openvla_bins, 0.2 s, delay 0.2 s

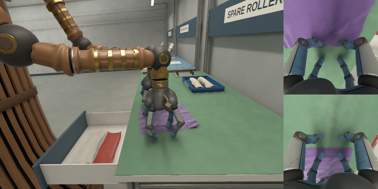R 83 143 593, 7 95 29, -76 -14 64, 78, tips 0 -49 179, 48 0 179, 0 49 179, -49 0 179. L 71 52 847, 7 91 40, -64 35 -68, 77, tips 0 48 179, 48 0 179, 0 -48 179, -48 0 179. Base. Camera 1186, -7 -94 -34

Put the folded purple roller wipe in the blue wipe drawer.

128 128 129 128 128 128 102 128 128 128 128 128 128 128 128 128 128 128 128 128 128 128 128 128 128 101 128 128 128 128 128 128 128 128 128 128 128 128 128 128 128
